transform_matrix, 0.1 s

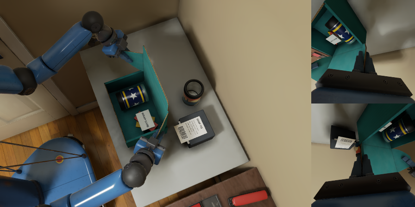R 613 -74 189, 59 52 -62, -66 75 0, 7. L 617 255 192, 39 -36 -85, 67 74 0, 7. Base. Camera 506 -292 1301, 12 29 -95, 93 -37 0
right matrix: -0.466 -0.660 0.590 0.613 -0.408 0.752 0.518 -0.074 -0.785 0.001 -0.619 0.189; gripper: 0.007
left matrix: -0.632 0.669 0.392 0.617 0.566 0.743 -0.356 0.255 -0.529 -0.003 -0.848 0.192; gripper: 0.007
base: 0.000 0.000 0.000

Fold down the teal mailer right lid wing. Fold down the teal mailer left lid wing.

right matrix: -0.524 -0.534 0.664 0.606 -0.330 0.846 0.420 -0.065 -0.785 0.001 -0.619 0.190; gripper: 0.006
left matrix: -0.713 0.544 0.442 0.611 0.461 0.839 -0.290 0.247 -0.529 -0.003 -0.848 0.192; gripper: 0.006
